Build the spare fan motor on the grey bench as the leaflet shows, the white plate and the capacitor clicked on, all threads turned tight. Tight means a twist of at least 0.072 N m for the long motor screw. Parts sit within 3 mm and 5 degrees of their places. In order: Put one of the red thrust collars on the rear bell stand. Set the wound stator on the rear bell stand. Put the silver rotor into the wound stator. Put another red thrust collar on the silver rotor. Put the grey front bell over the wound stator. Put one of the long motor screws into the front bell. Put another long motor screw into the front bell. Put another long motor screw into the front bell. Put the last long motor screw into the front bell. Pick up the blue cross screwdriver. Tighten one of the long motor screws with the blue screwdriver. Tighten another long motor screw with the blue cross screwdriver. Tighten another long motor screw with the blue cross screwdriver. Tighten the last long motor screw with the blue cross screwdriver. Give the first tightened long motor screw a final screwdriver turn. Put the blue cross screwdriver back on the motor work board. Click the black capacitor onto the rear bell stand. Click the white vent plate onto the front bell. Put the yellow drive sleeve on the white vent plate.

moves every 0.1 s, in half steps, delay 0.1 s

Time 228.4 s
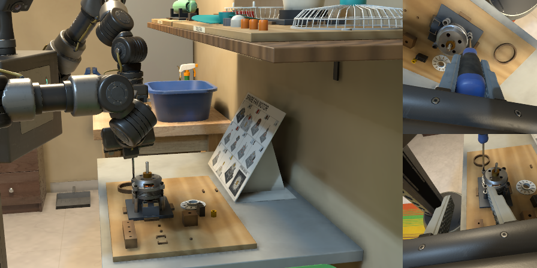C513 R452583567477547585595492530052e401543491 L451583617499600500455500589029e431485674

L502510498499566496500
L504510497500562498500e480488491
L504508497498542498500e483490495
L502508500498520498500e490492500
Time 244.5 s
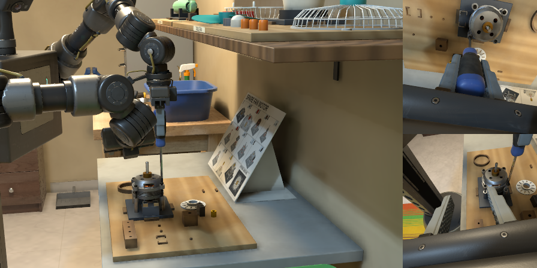C513 R452583567477547585595492530052e401543491 L471582603501600500487500599029e436497659

L500492500500456502500
L500492502500420500500
L500496502500392500500
L500500502500374500500
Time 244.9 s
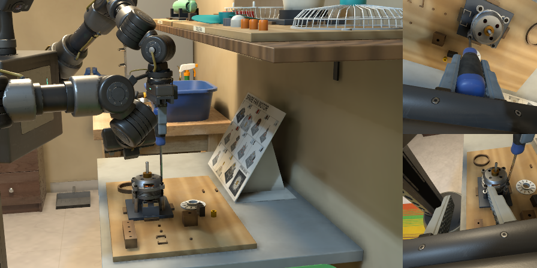C513 R452583567477547585595493530052e401543491 L472581603500600500460500591029e437498660

L500502500500368500500
L500502500500368500500
L498502500500370500500
L498502500500368500500e506508501
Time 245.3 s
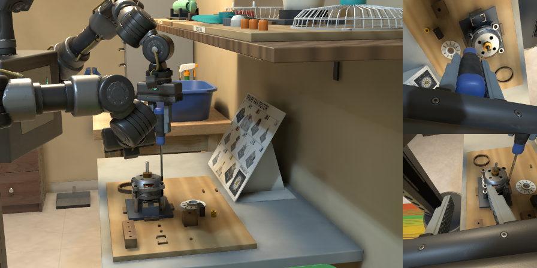C513 R452583567477547585595493530052e401543491 L472581603500600500404500528029e441503660

L498502502500368500500e498498500
L500502502500370500500e494492499
L500502500500368500500e494494499
L500502500500368500500e496496499
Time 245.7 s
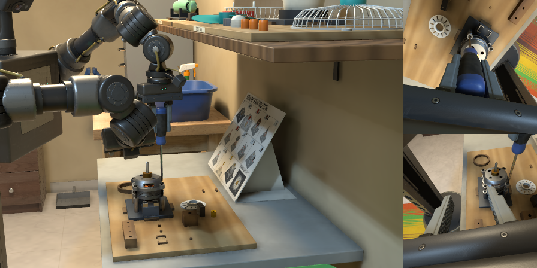C513 R452583567477547585595493530052e401543491 L472581603500600500418500443029e443504660

L500502500500366500500e496496499
L498502502500368500500e498496500
L498502502500368500500e496494499
L498502500500368500500e496494499
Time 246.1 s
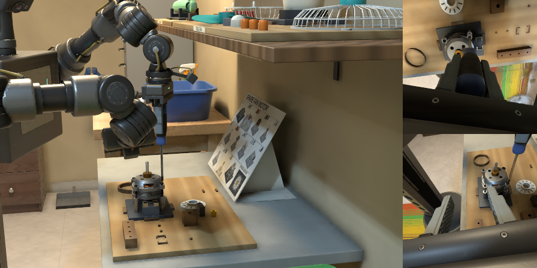C513 R452583567477547585595493530052e401543491 L472581603500600500493500400029e443505660

L500502500500368500500e494494499
L500502500500370500500e494494499
L500502502500370502500e496496501
L498500502500370502500e496496501
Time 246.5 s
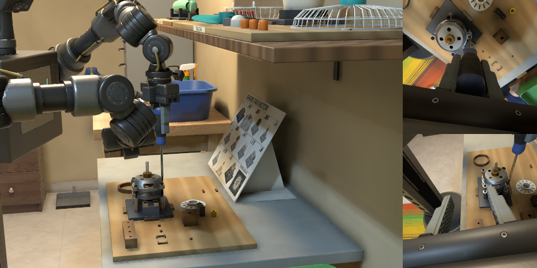C513 R452583567477547585595493530052e401543491 L472581603500600500574500433029e443505660

L498502500500372500500e496496501
L500508500500390500500
L500514500500424500500
L500514502500500500500
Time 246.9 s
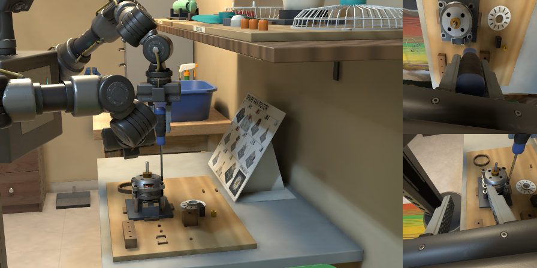C513 R452583567477547585595493530052e401543491 L472581603500600500599500510029e443505660

L500508502500576500500
L500506502500620500500
L500506500500632498500
L500506500500634498500
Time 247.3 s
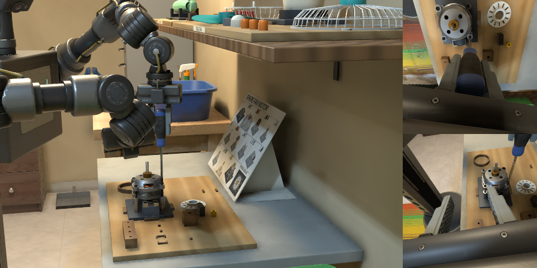C513 R452583567477547585595492530052e401543491 L472582603499600499598500480029e443505660

L500506500500634498500
L500506500500634498500
L500506500500632498500
L500506500500634498500
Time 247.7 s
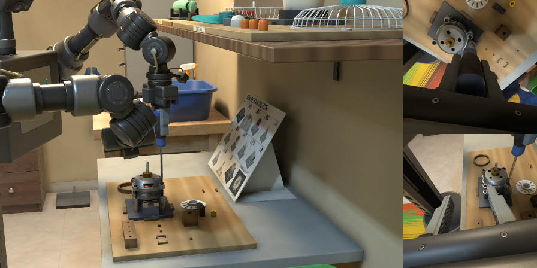C513 R452583567477547585595493530052e401543491 L472582603499600499547500412029e439500660

L500506500500632498500e483484497
L500506500500634498500e492492499
L500506500500634498500e498496500
L500506500500634500500e500498502
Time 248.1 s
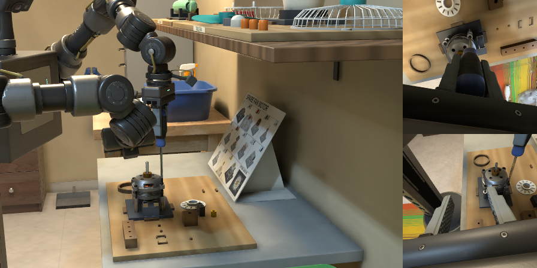C513 R452583567477547585595492530052e401543491 L471582603500600500460500408029e436497659

L500506500500632500500e498498502
L500506500500632500500e498498502
L500506500498634500500e498496502
L500506500498634500500e498496502
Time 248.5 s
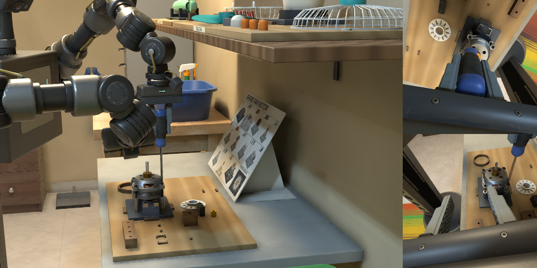C513 R452583567477547585595493530052e401543491 L472582603500600500404500473029e436498659

L500506500500634500500e498498502
L500506500500634500500e498498502
L500506500500634500500e500498502
L500504500500634500500e498498502
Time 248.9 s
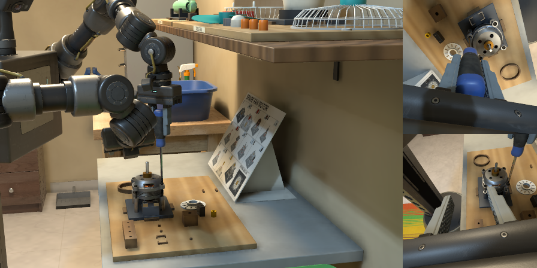C513 R452583567477547585595493530052e401543491 L472582603500600500419500558029e436498659

L500504500500626500500
L500504500500584500500
L500504500500538500500
hold
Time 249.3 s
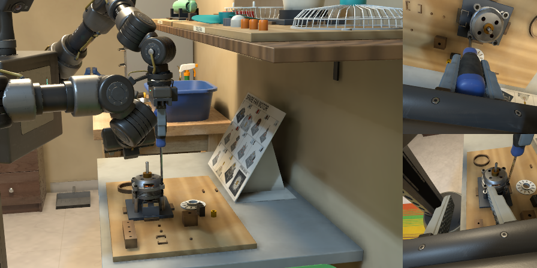C513 R452583567477547585595493530052e401543491 L472582603500600500483500599029e435497659

hold
L500498502500482500500
L500492502500456500500e509504506
L500492500500420500500e516510507
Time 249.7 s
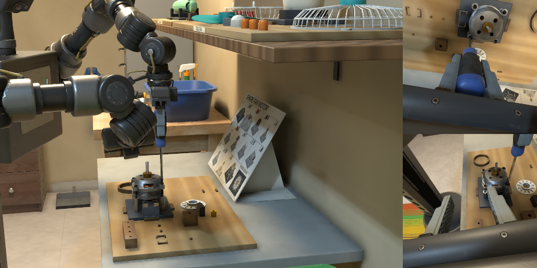C513 R452583567477547585595493530052e401543491 L472582603500600500484500599029e435497659

L498498500500390500500e519516505
L498502500500374500500
L500502500500368500500
L500502502500370500500
